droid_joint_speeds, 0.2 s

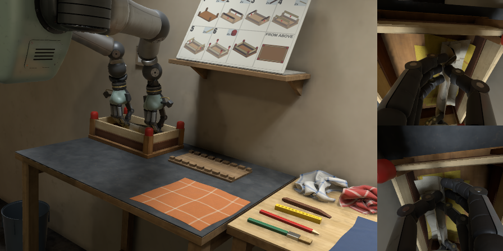R joints 88 -3 -119 44 -67 9 -28, 686 -68 83, 14 -10 -99, -97 17 -16, 3, tips 0 -5 141, 23 10 144, 0 16 145, -23 -5 144. L joints 88 9 -121 48 -54 17 -53, 711 120 69, 14 -10 -99, 97 -17 15, 1, tips 0 16 143, 23 4 144, 0 -2 146, -23 4 144. Torso joints 793. Base. Camera -612 -873 480, 86 44 -24, 48 -88 9

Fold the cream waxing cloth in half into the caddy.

[-0.07, 0.09, 0.06, 0.14, 0.05, -0.03, 0.03, 1.00, 0.000, 0.000, 0.000, 0.000, 0.000, 0.000, 0.000, 0.000, 0.000, 0.000, 0.000, 0.000, -0.04, -0.01, -0.02, 0.07, -0.06, -0.06, 0.05, 1.00, 0.000, 0.000, 0.000, 0.000, 0.000, 0.000, 0.000, 0.000, 0.000, 0.000, 0.000, 0.000, 0.000, 0.000, 0.000, 0.00]
